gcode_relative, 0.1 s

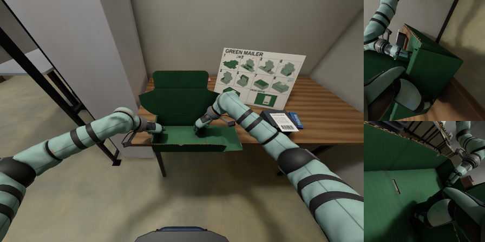R 576 -91 795, 18 1 -98, -29 96 -4, 0, tips 21 35 103, 17 43 104, 5 37 100. L 556 117 806, 41 5 -91, -11 99 1, 6, tips 13 -27 102, 14 -43 103, 3 -47 102. Base. Head 0 34. Camera 199 0 1278, 68 0 -73, 0 -100 0

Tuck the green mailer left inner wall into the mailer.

T2 G91 G1 X0.0 Y0.0 Z0.0 A0.0 B0.0 C0.0 S0.2
T2 M100 (thumb) 0.1 -2.1 0.0
T2 M100 (index) 0.0 2.8 -1.2
T2 M100 (middle) 0.0 1.4 -0.2
